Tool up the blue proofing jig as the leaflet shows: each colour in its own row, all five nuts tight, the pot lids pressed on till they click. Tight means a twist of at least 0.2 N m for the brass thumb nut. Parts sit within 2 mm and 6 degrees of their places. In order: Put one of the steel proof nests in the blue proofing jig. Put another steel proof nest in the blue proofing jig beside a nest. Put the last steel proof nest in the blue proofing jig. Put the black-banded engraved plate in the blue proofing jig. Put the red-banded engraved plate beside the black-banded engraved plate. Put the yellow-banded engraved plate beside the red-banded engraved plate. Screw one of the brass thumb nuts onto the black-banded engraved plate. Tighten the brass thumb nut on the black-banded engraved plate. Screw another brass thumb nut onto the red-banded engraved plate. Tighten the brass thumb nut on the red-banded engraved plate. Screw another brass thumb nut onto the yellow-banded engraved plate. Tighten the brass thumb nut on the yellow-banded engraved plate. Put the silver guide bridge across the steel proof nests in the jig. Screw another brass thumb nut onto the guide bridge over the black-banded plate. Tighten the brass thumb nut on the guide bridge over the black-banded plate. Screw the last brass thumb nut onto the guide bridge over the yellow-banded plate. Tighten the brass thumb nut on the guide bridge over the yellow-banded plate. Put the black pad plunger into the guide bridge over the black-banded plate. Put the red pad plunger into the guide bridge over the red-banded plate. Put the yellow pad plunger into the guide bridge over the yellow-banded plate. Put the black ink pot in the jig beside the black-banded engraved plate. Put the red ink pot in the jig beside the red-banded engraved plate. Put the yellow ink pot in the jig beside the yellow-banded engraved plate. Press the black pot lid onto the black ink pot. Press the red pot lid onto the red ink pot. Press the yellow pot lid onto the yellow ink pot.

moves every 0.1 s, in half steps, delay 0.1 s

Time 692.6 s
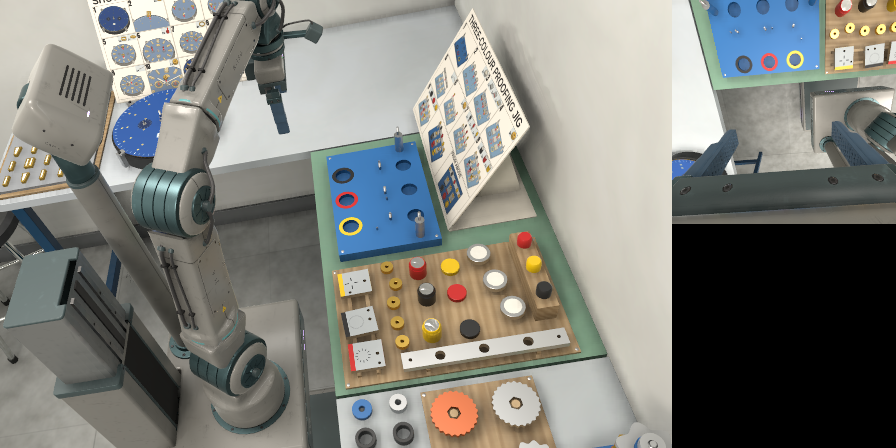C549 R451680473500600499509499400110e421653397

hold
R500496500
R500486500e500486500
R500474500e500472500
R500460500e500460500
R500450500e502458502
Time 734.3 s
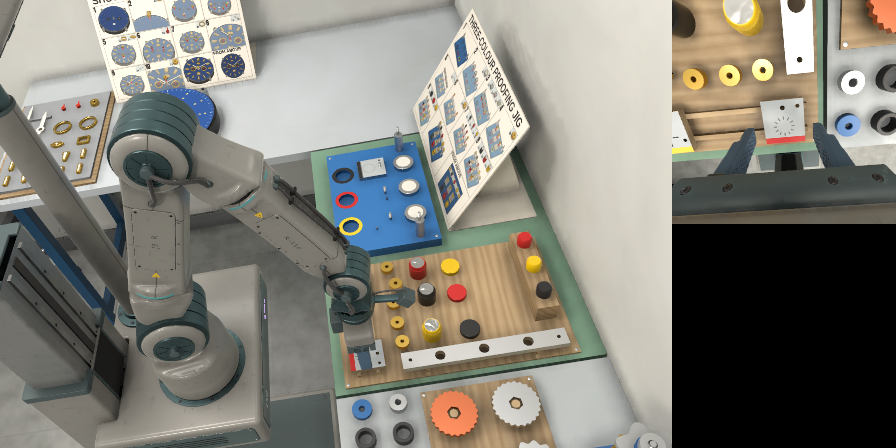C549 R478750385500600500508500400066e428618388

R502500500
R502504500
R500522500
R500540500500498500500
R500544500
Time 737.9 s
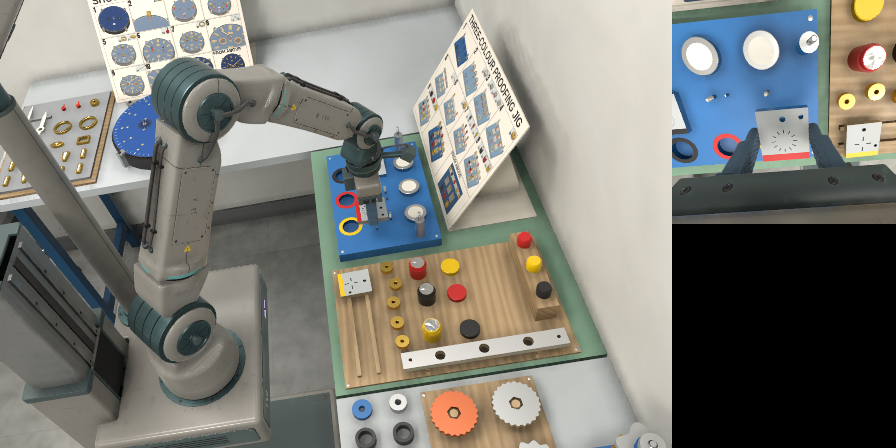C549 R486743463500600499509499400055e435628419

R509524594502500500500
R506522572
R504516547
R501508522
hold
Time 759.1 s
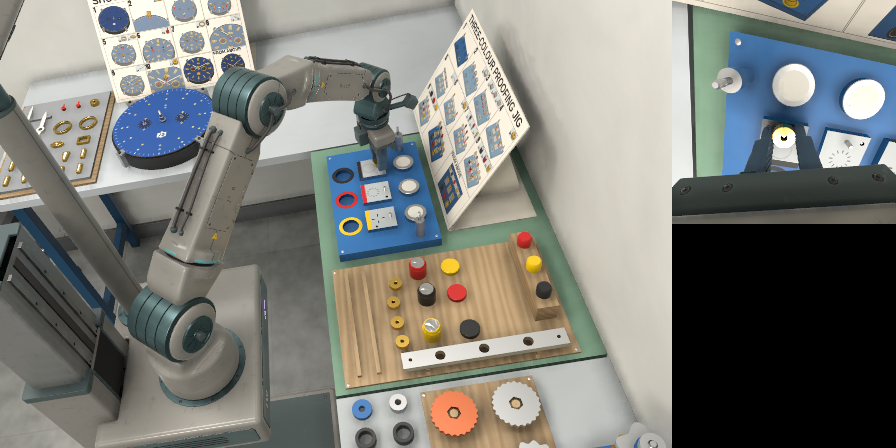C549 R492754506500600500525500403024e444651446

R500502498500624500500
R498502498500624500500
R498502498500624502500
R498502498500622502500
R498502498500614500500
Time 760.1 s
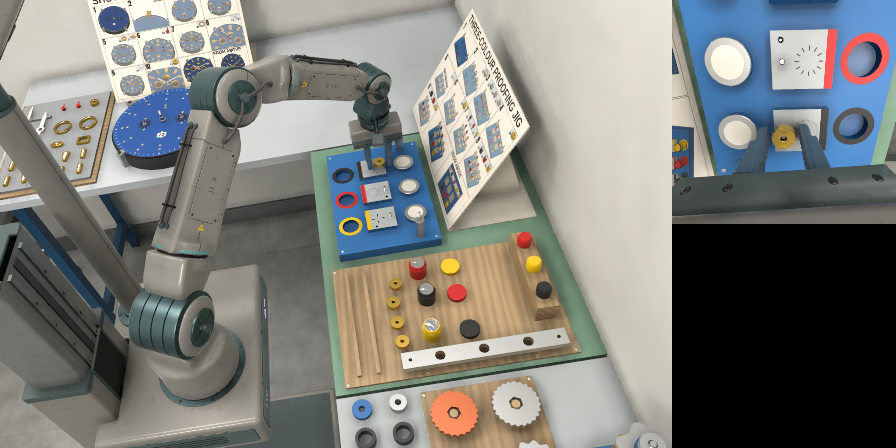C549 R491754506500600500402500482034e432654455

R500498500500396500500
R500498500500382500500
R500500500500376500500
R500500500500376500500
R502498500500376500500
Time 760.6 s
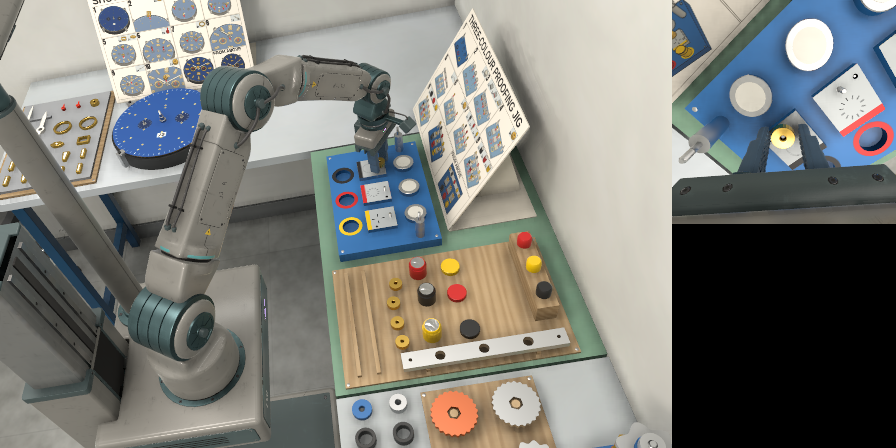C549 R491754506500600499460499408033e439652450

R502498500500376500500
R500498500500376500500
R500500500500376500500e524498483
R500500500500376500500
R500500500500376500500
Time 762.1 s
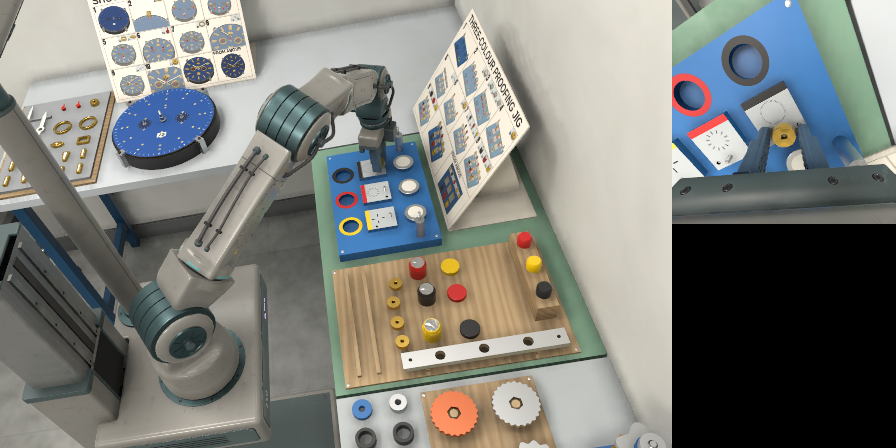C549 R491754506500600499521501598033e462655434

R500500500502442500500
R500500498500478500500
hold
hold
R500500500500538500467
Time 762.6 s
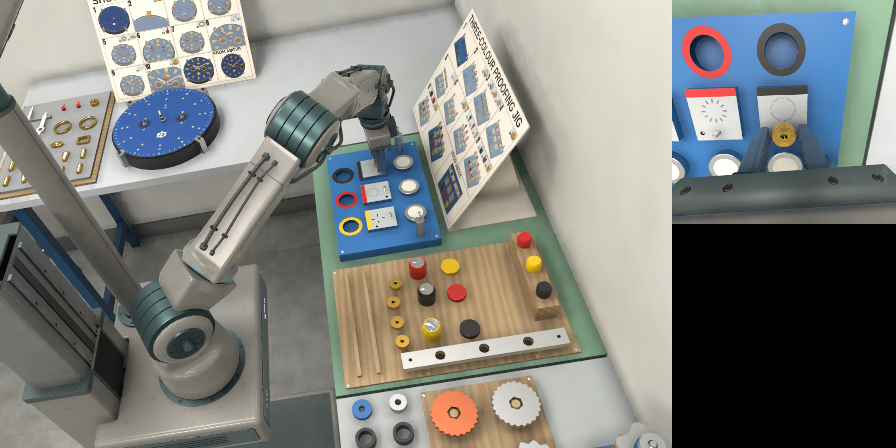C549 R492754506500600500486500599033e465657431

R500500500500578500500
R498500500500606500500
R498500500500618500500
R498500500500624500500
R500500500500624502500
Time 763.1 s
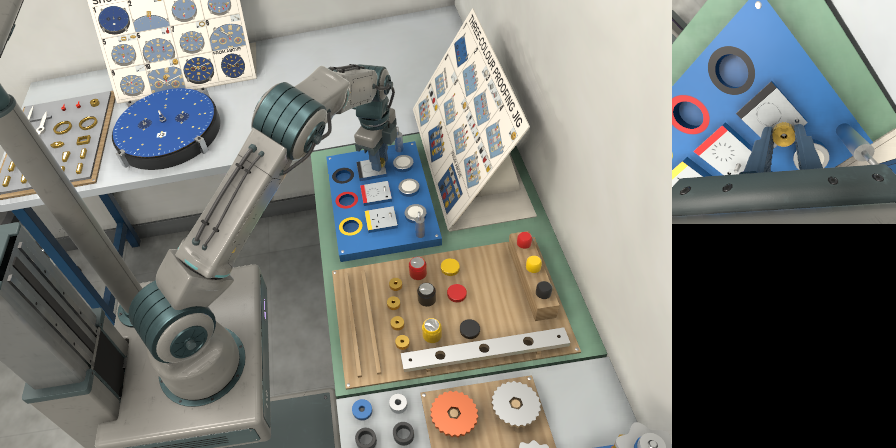C549 R492754506500600500560500580024e460654434

R500500500500624502500
R500500500500624500500
R500500500500624500500
R500500502500624500500
R500500502500626500500
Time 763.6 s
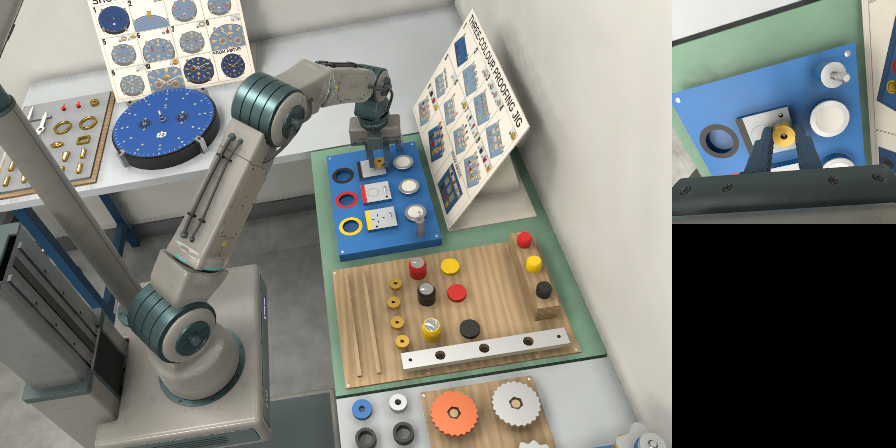C549 R491754506500600500598500481024e453652440

R502500500500626500500
R502500500500624500500
R502500500500624500500
R502500500500624500500
R502500500500624500500
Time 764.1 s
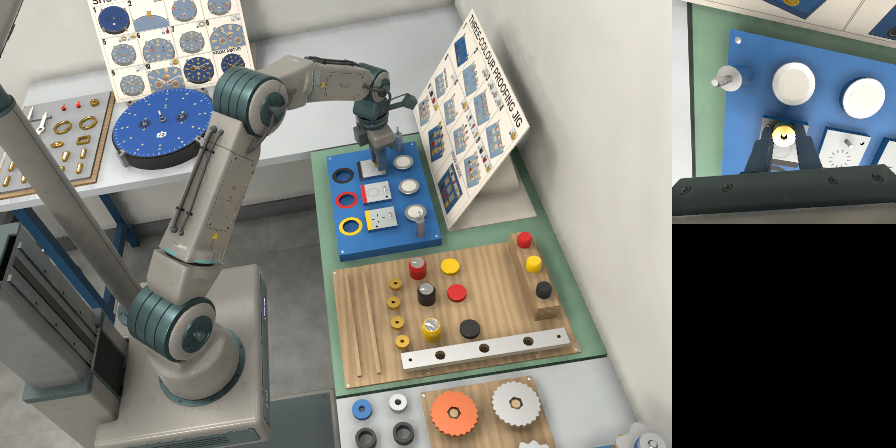C549 R491754506500600500525500403024e445651445

R502502498500624500500
R502502498500624500500e466508526
R500502498500624500500
R500502498500624500500
R500502498500614500500
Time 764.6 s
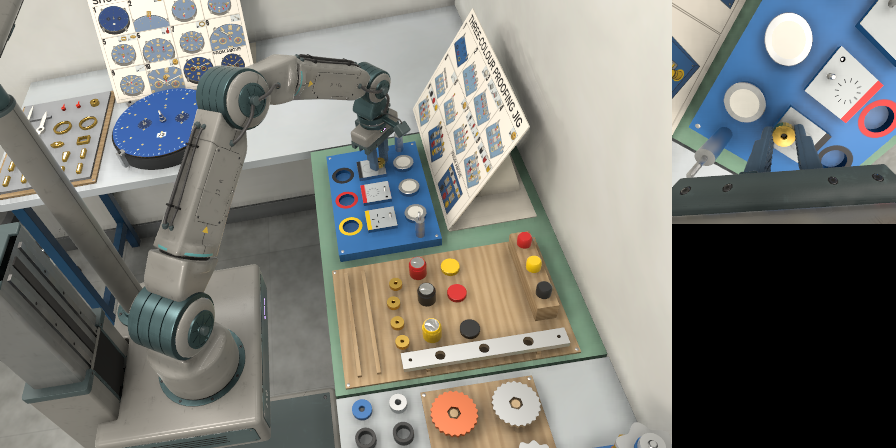C549 R491754506500600500425500434024e437653452

R501502496500596500500
R501502496500558500500
R501502496500516500510
R501502496500466500509
R501502496498424500500
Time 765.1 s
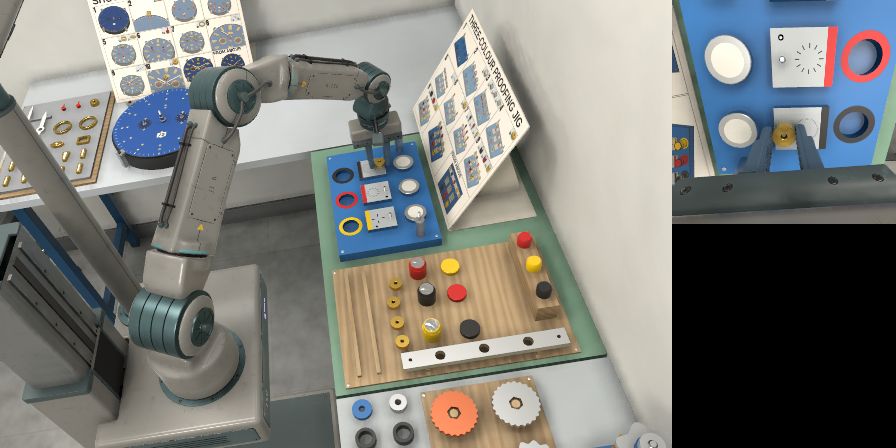C549 R492754506500600500402500482034e432654455

R500500500500396500500
R500498500500382500500
R500498498500376500500
R500498500500374500500
R500500500500376500500
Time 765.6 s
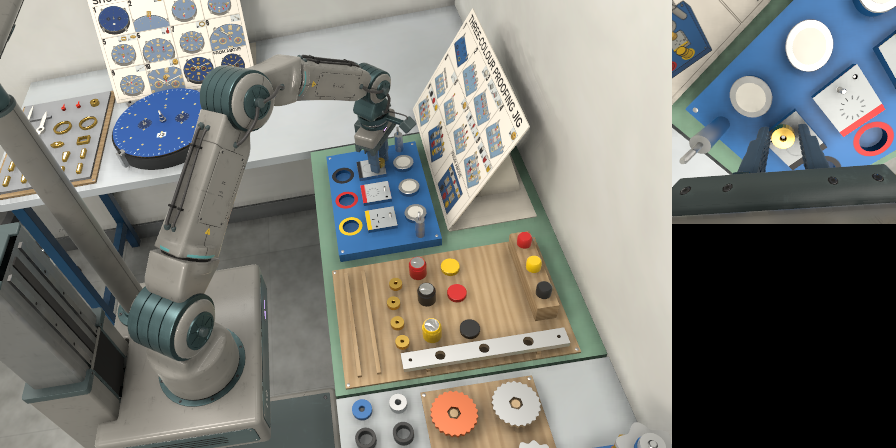C549 R492754506500600499460500408033e438652450

R500498500500376500500
R500500500500376500500
R500500500500376500500
R500500500500376500500
R500498500500376500500
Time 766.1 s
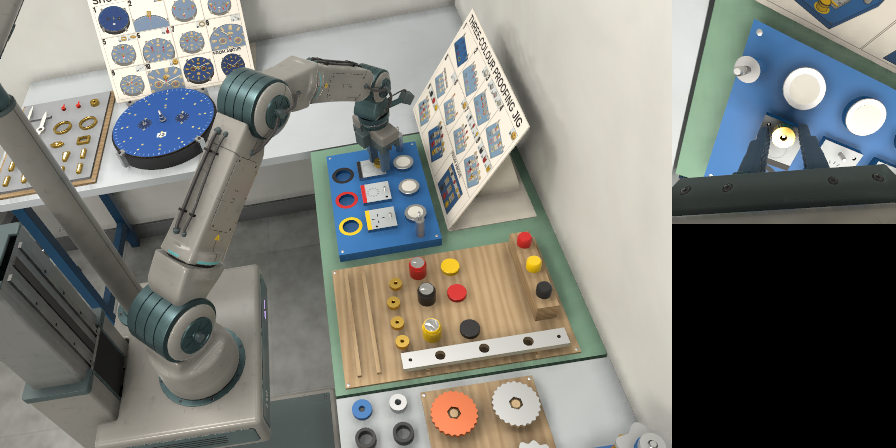C549 R492754506500600500565500424033e446651444

R500500500500376500500
R500500500500376500500
R500500500500376500500
R500500500500376500500
R500500498500376500500
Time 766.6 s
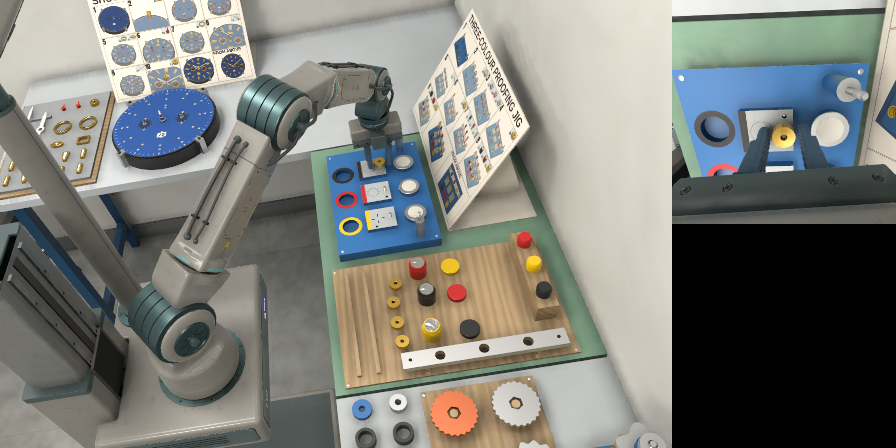C549 R491754506500600500597500525033e455652439

R500500498500376500500e524508483
R500500500500376500500
R500500502500378500500
R500500500500386500500
R500498498502404500500
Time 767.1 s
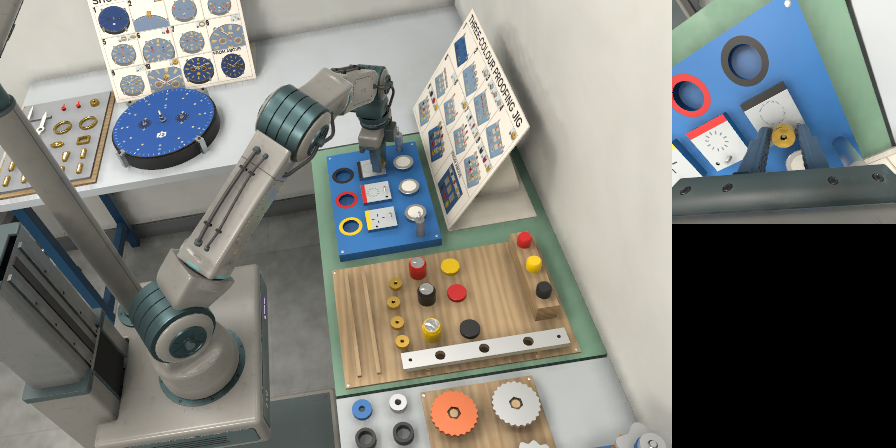C549 R492754506499600499521501598033e462655434

R500498500502442500500
R500500500500478500500
hold
hold
R500500498500538500467
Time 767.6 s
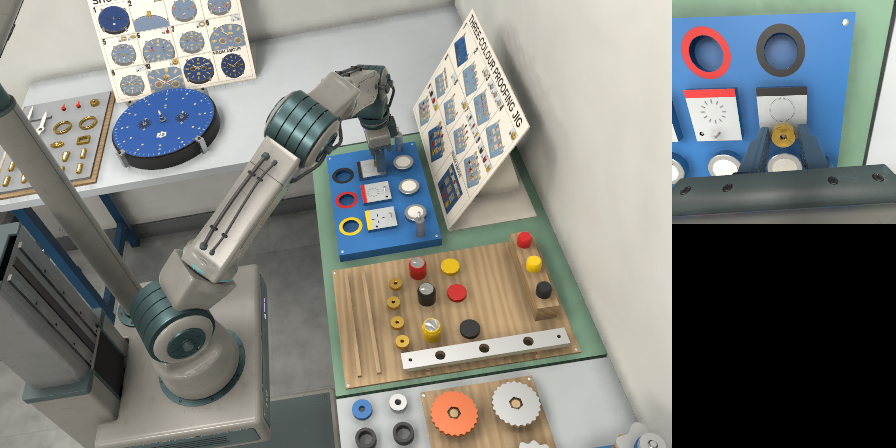C549 R491754506499600500485500599033e465657432

R500500498500578500500
R498500500500606500500
R498500500500618500500
R498500500500624500500
R500500500500624500500
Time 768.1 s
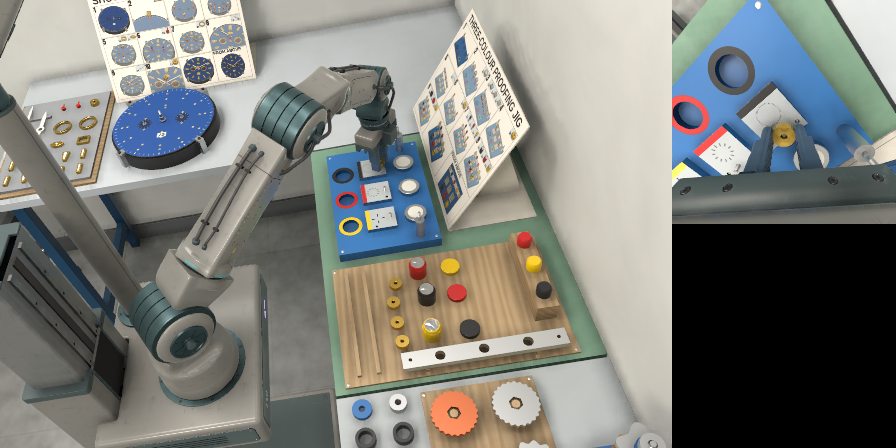C549 R492754506500600500560500580025e460654435

R500500500500624500500
R500500500500624500500
R500500500500626500500
R500500500500626500500
R500500500500624500500
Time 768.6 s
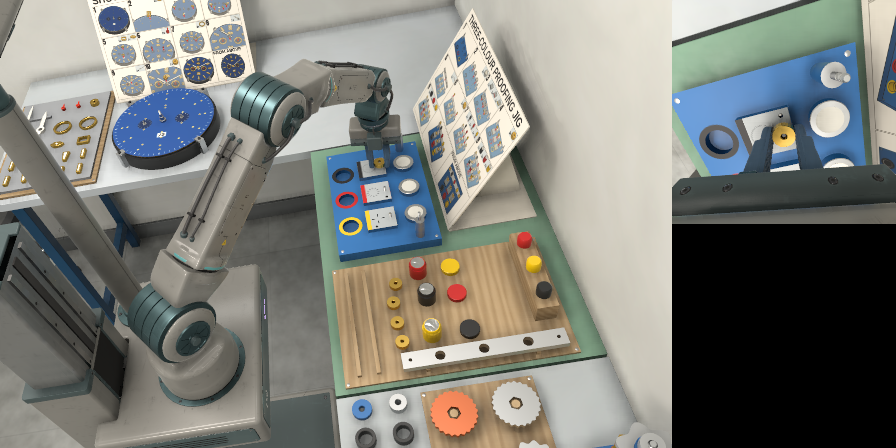C549 R491754506500600500598500480025e452652440

R502500500500624502500
R502500500500624502500
R502500500500624500500
R500500500500624500500
R500500500498624500500
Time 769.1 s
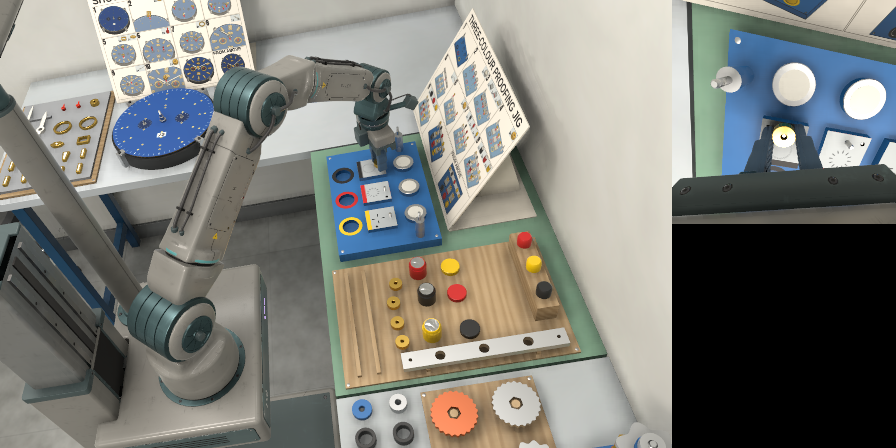C549 R491754506499600500526500403024e445651446

R500500498498624500500
R500500498498624500500
R500502498498624500500
R500502498498624500500
R500502498498614500500
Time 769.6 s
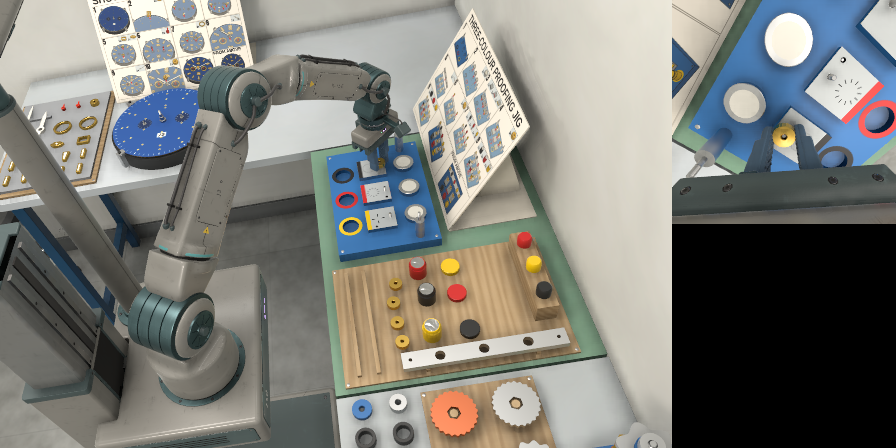C549 R491754506500600500424500434024e437652451

R500502498500596500500
R498502498500558500500
R498502498500516500510
R498502498500462500509e504500499
R500500498500416500500
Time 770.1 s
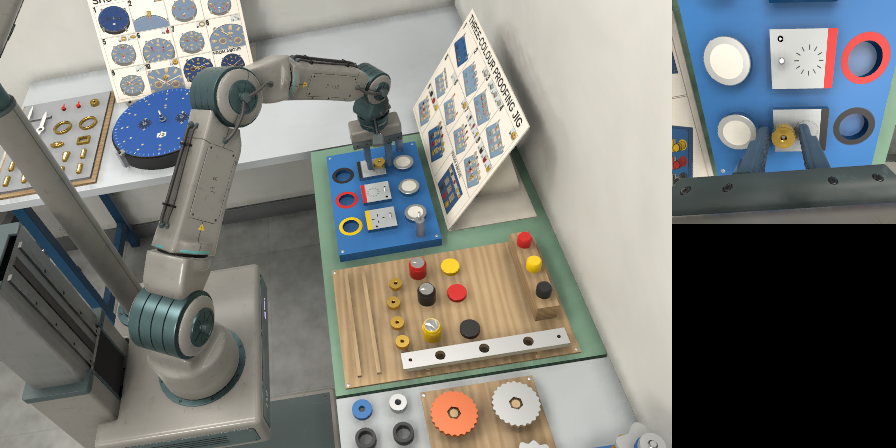C549 R491755506500600500402500482033e433654455

R502498500500390500500
R502498500500380500500
R500498500500376500500
R500500500500376500500
R500498500500376500500
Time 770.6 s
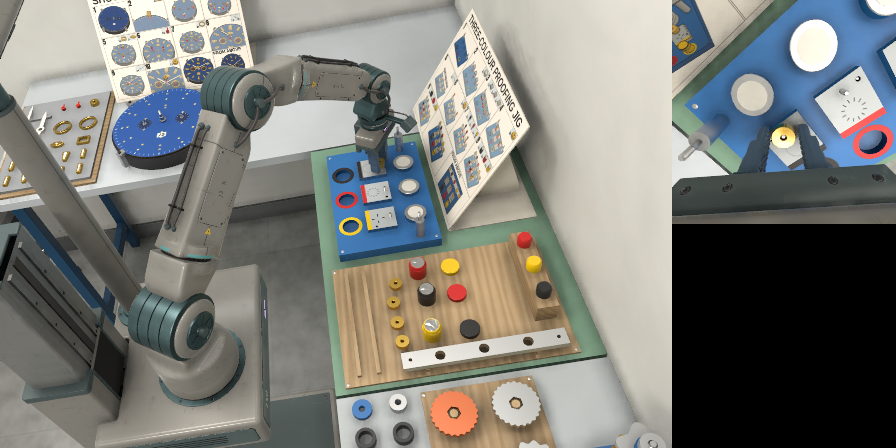C549 R492755506500600499464499407033e439652450

R500498500500376500500
R500498500500374500500
R502500498500376500500
R502500500500376500500
R500500500500376500500
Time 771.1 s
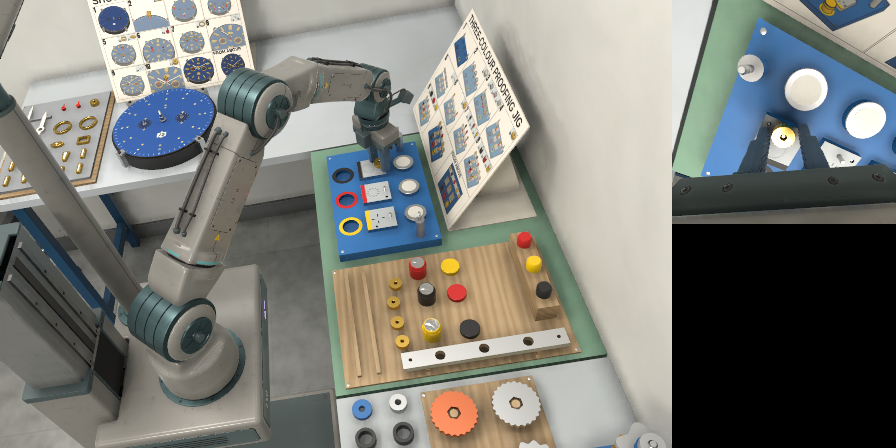C549 R492754506500600499568500426033e447651444

R500500500500376500500
R500500500500376500500
R500500500500376500500
R500500500500376500500
R500500498500376500500
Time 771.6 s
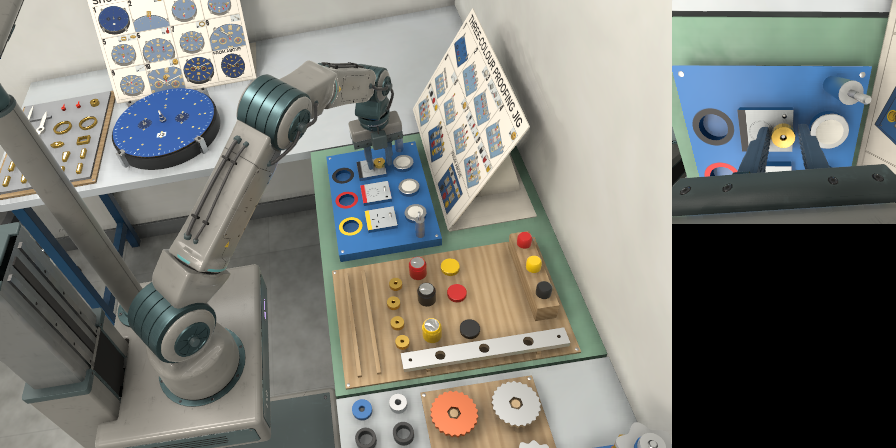C549 R492754506500600500596500529033e455653439

R500500500500376500500
R498500500500376500500
R498500500500376500500
R500500498500376500500
R502498500502378500500
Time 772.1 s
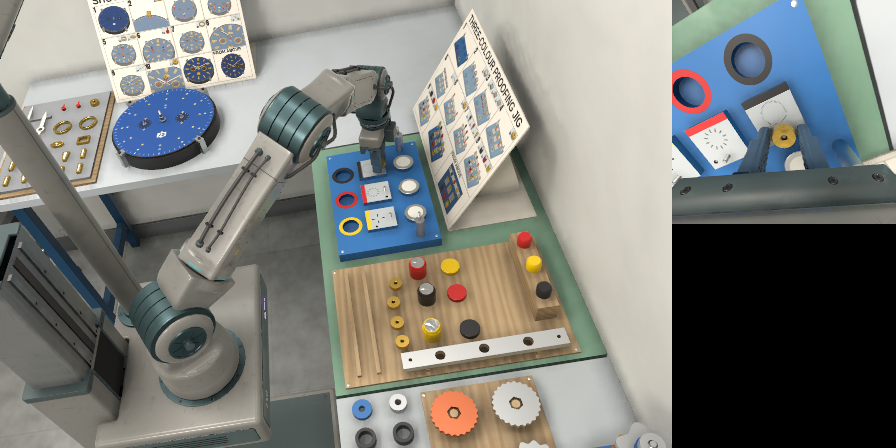C549 R491754506500600499516501599033e463656433

R500498500500382500500
R500500500500396500500
R500500500500436500500
R500500498500476500500
hold
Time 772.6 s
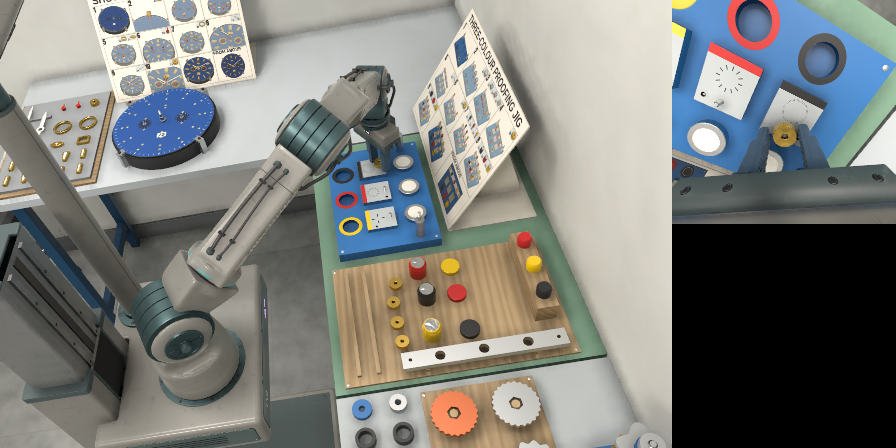C549 R492754506500600500439500579033e469660429

hold
R500500500500542500467
R500500500500586500500
R500500500500614500500
R500500500500620500500
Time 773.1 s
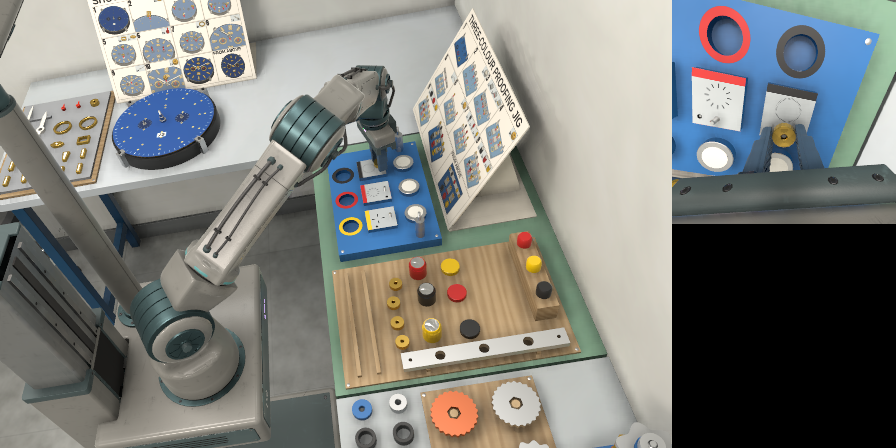C549 R491754506500600500473500596026e467658430

R500500500500624500500
R500500500500624500500
R500500500500624500500
R500500500500624500500
R500500500500624500500
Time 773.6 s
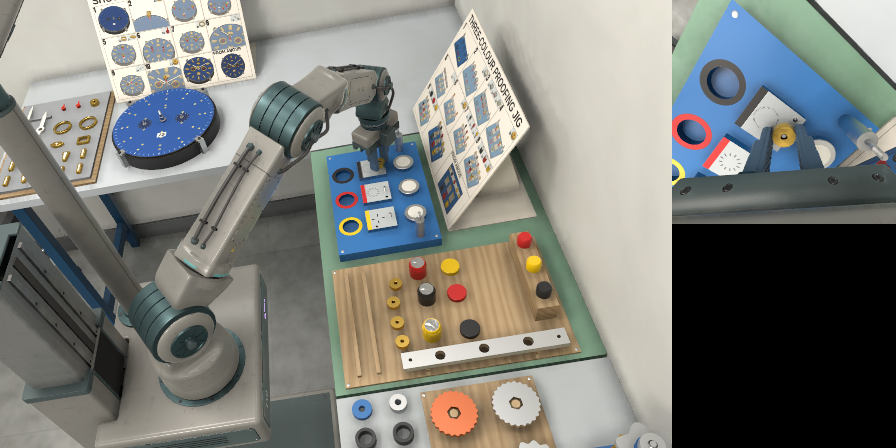C549 R491754506500600500574500567026e460654435

R500500500500624500500
R500500500500624500500
R500502500500624500500
R500502500500626500500
R500502500500626502500
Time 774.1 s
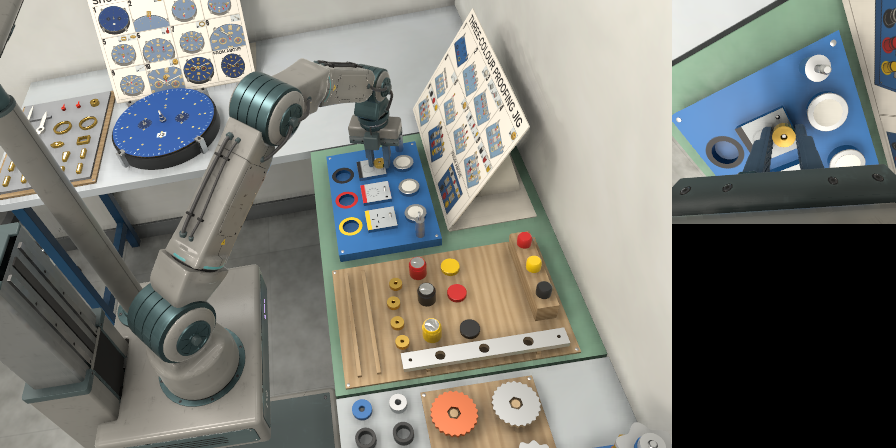C549 R491754506500600500593500463026e452652441

R500502498500624502500
R500502498500624500500e464500525
R500502498500624500500
R500502498500624500500
R500502498500624500500
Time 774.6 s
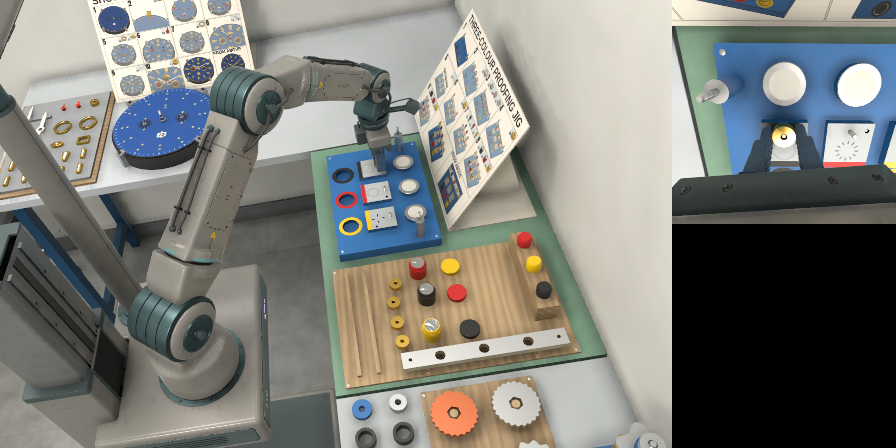C549 R492754506500600500507500400026e443652447

R500502498500624500500
R500502498500624500500
R500502498500624500500
R500502498500618500500
R498502498500604500500
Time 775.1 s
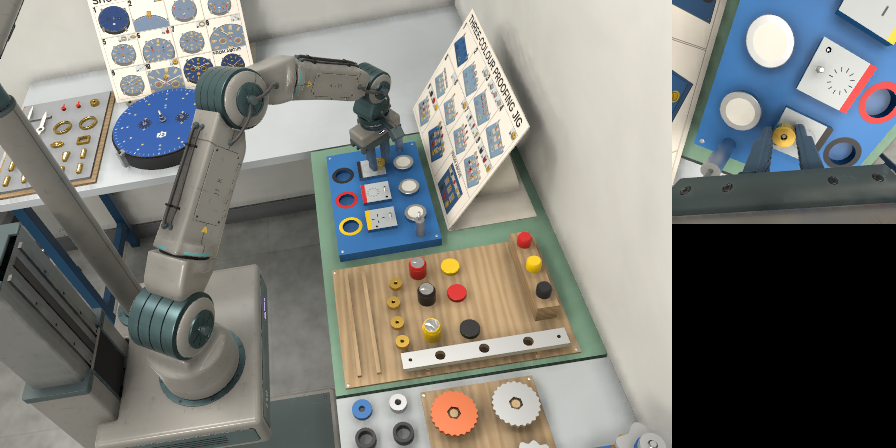C549 R492754506500600500414500449026e436653452

R498502498500566500500
hold
hold
hold
R500502498500540502500
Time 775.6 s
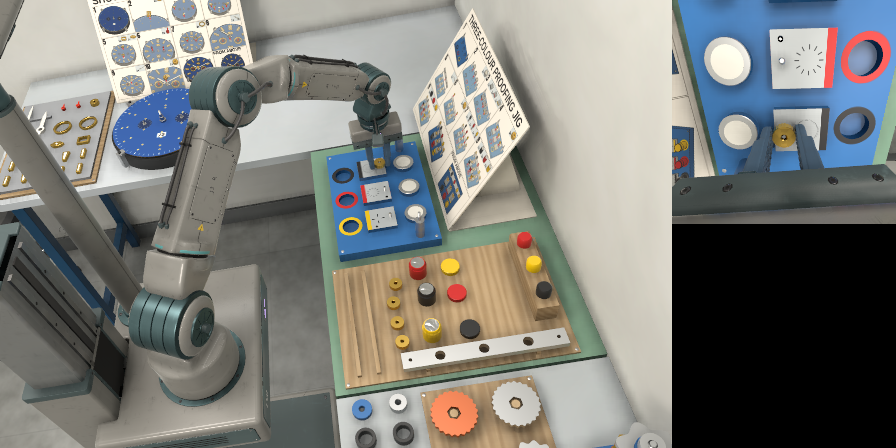C549 R492754506500600500401500485026e432654455

R500502498500572502500
R500502500498558500500
R500502500498524500500
hold
hold
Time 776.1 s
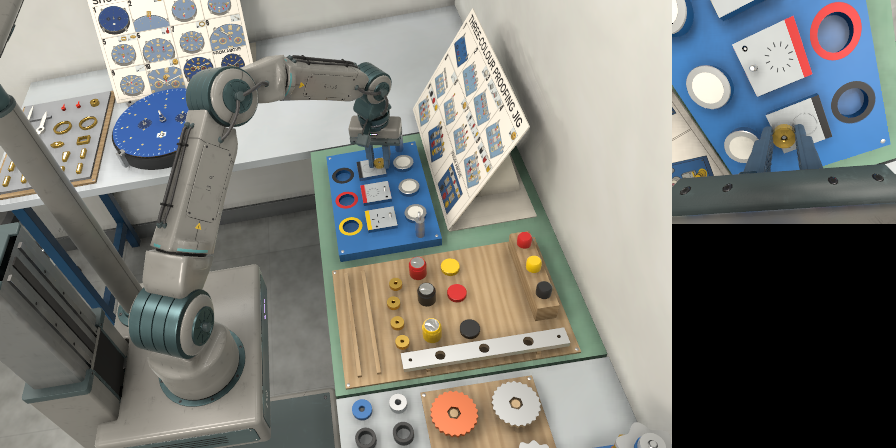C549 R492754506500600499402500521024e430656457

R500502500500538500500
R500502500500570500500
R500502500500558500500
hold
R500502500500508500500
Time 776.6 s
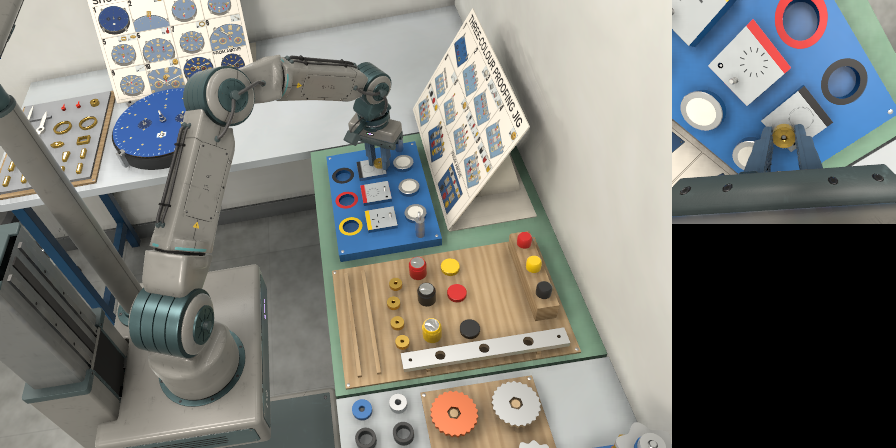C549 R491754506500600499414500551024e428657458

hold
hold
R500502500500504500510
R500502500500504500509
hold
hold
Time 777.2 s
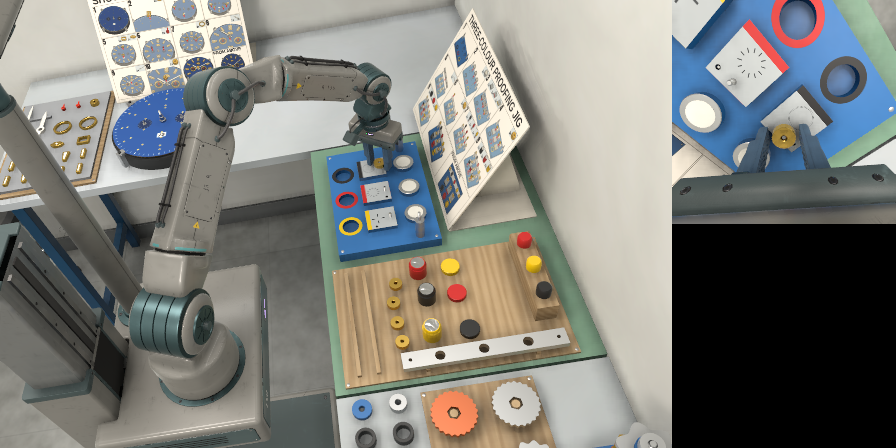C549 R491755506500600499415500552033e428657458

hold
hold
R501470496500496500500
R500444488500488500500
R501448464500460500500
R502476438500430500500
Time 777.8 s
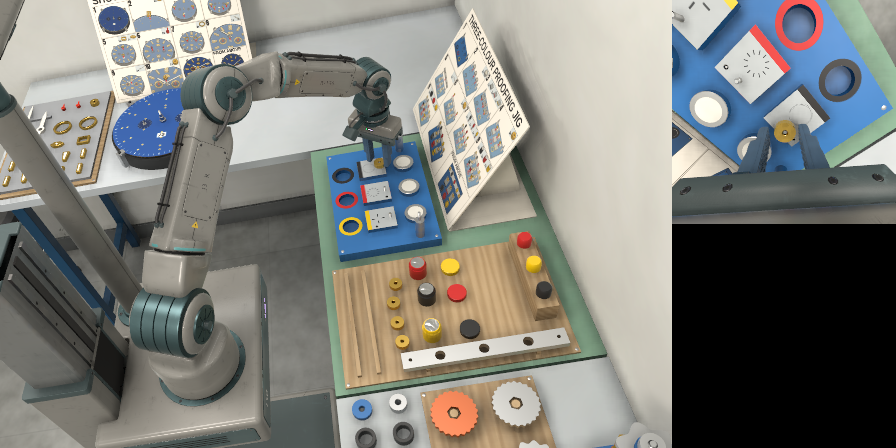C549 R492749505500600499413500549033e427654456

R506494424500414500500e510452453
R504498424500410500500
R502500426500410500500
R502502424500410500500
R503500422500410500500
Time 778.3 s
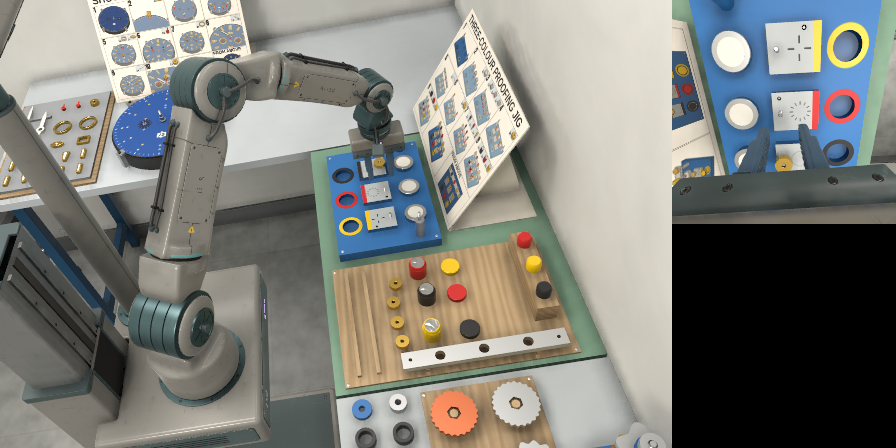C549 R492746487500600500402500480033e430642444

R504500424500410500503
R504500424500410500500
R504502424498410500500
R502500424498410500500
R502500424500410502500
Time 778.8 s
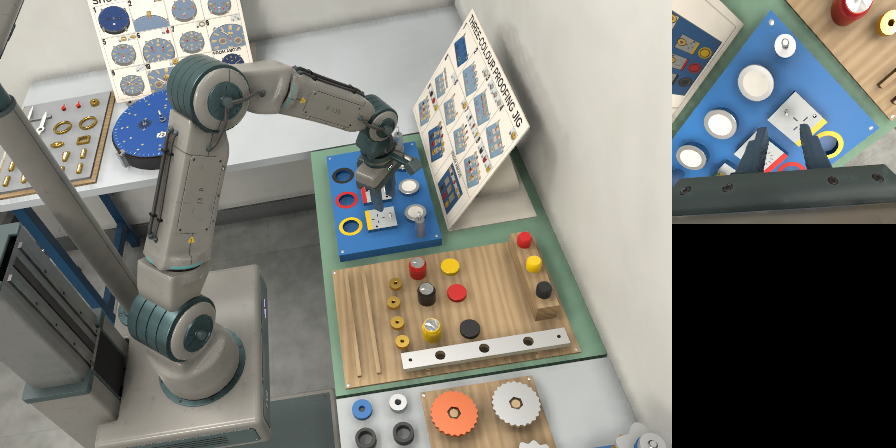C549 R493747467500600500447500415036e435633429

R505502420500412502500
R506506414500412500500
R505510406500418500500
R504514398498426500500
R506518400498444500500
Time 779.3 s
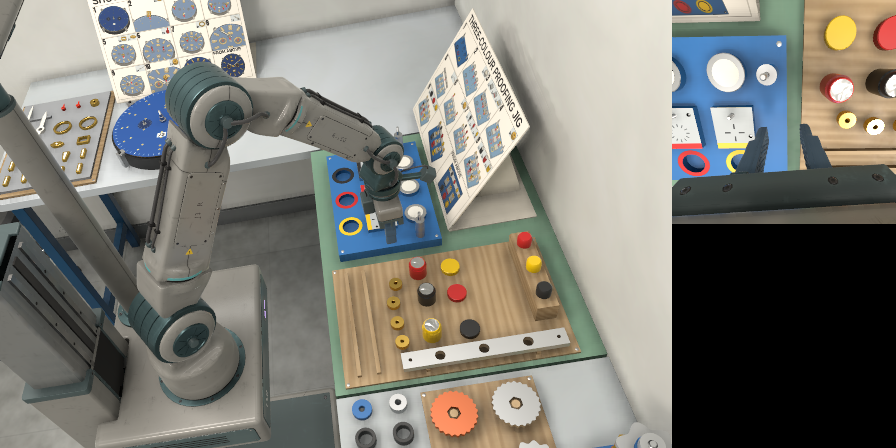C549 R494748446500600500523500403036e439627414

R504520412500464500500
R503516434500482500500
R502512454500492500500
R501508478
hold
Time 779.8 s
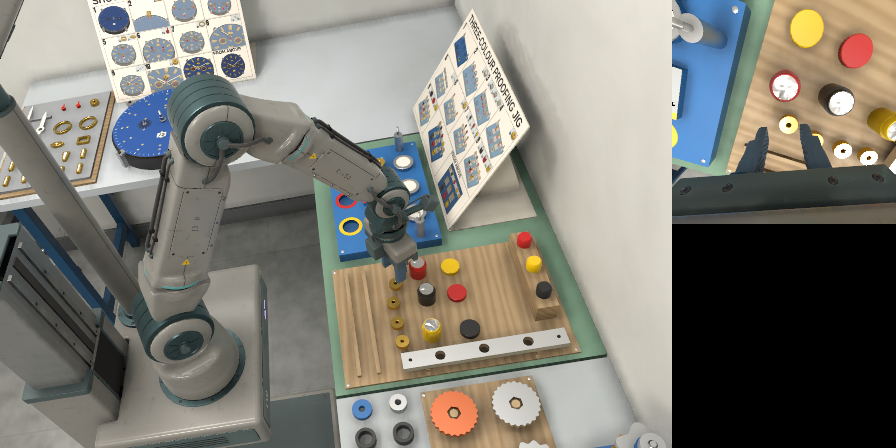C549 R494752426500600500551500414036e442626404

R500500498
hold
R500502500
R500522500
R500540500
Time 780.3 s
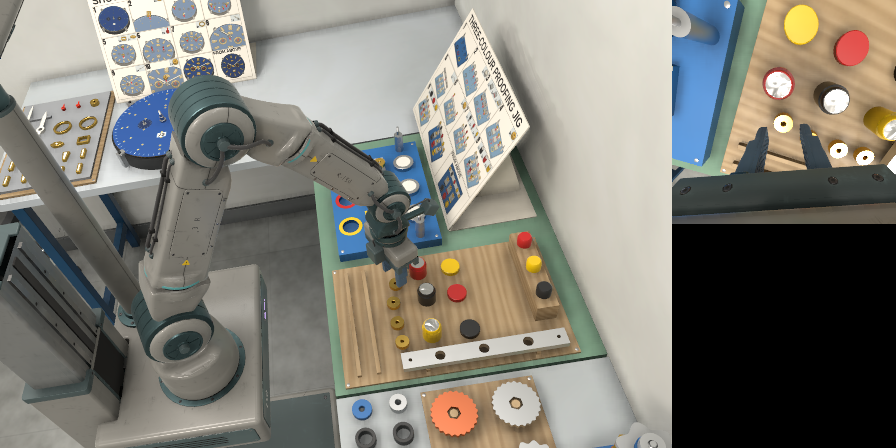C549 R494752425500600500551500414036e442626404

R500544500
R500534500
R500520500
R500508500
hold
